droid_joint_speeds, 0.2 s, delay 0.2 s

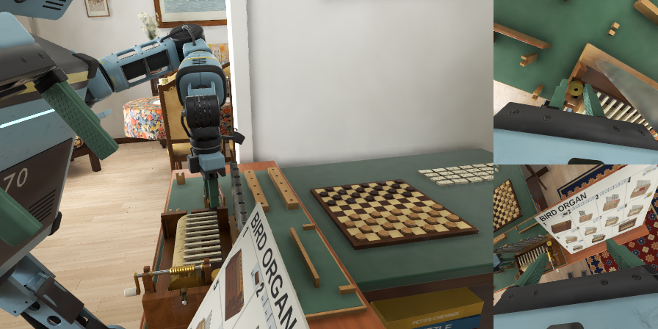R joints 131 73 -65 134 -82 96 -118, 402 -294 365, 49 11 -87, 3 -99 -11, 110. L joints 138 36 -124 122 -85 64 105, 414 157 114, 1 0 -100, 43 -90 0, 31. Torso joints 410. Base. Camera 561 -511 453, -8 93 -36, 100 7 -5

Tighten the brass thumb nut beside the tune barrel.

[0.00, 0.00, 0.00, 0.00, 0.00, 0.00, 0.00, 0.00, -0.06, 0.04, 0.07, -0.01, -0.02, 0.06, -1.00, 0.81, 0.000, 0.000, 0.000, 0.00]
